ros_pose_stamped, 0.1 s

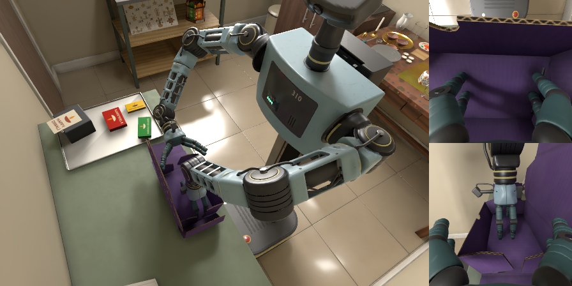R 385 -125 891, 5 98 -17, 100 -5 -1, 112, tips 18 -85 120, 19 85 120, -19 84 120, -19 -85 119. L 406 -1 815, 1 1 -100, 2 100 1, 105, tips 19 60 131, 19 -62 130, -19 -62 131, -19 59 131. Base. Camera 586 358 1723, -33 -49 -81, -88 48 7
right_pose: {position: {x: 0.3855, y: -0.1253, z: 0.8909}, orientation: {x: -0.556, y: -0.526, z: -0.464, w: 0.446}}
right_gripper: {position: 0.1117}
right_thumb: {thumb_x: 0.0183, thumb_y: -0.0854, thumb_z: 0.1197}
right_index: {index_x: 0.0186, index_y: 0.0853, index_z: 0.1196}
right_middle: {middle_x: -0.0186, middle_y: 0.0844, middle_z: 0.1196}
right_ring: {ring_x: -0.0186, ring_y: -0.0850, ring_z: 0.1193}
left_pose: {position: {x: 0.4062, y: -0.0008, z: 0.8148}, orientation: {x: 0.009, y: 1.000, z: 0.004, w: 0.004}}
left_gripper: {position: 0.1054}
left_thumb: {thumb_x: 0.0186, thumb_y: 0.0596, thumb_z: 0.1311}
left_index: {index_x: 0.0186, index_y: -0.0620, index_z: 0.1302}
left_middle: {middle_x: -0.0186, middle_y: -0.0620, middle_z: 0.1305}
left_ring: {ring_x: -0.0186, ring_y: 0.0587, ring_z: 0.1315}
base: {forward: 0.0000, left: 0.0000, turn_left: 0.000}

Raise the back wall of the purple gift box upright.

right_pose: {position: {x: 0.3815, y: -0.1250, z: 0.8763}, orientation: {x: -0.531, y: -0.548, z: -0.492, w: 0.419}}
right_thumb: {thumb_x: 0.0188, thumb_y: -0.0851, thumb_z: 0.1196}
right_index: {index_x: 0.0186, index_y: 0.0853, index_z: 0.1197}
right_middle: {middle_x: -0.0186, middle_y: 0.0837, middle_z: 0.1199}
right_ring: {ring_x: -0.0186, ring_y: -0.0851, ring_z: 0.1188}
left_pose: {position: {x: 0.4036, y: 0.0016, z: 0.8054}, orientation: {x: 0.007, y: 1.000, z: 0.006, w: -0.001}}
left_gripper: {position: 0.1015}
left_thumb: {thumb_x: 0.0190, thumb_y: 0.0590, thumb_z: 0.1314}
left_index: {index_x: 0.0186, index_y: -0.0582, index_z: 0.1316}
left_middle: {middle_x: -0.0186, middle_y: -0.0590, middle_z: 0.1315}
left_ring: {ring_x: -0.0186, ring_y: 0.0591, ring_z: 0.1318}
base: {forward: 0.0000, left: -0.0001, turn_left: 0.000}
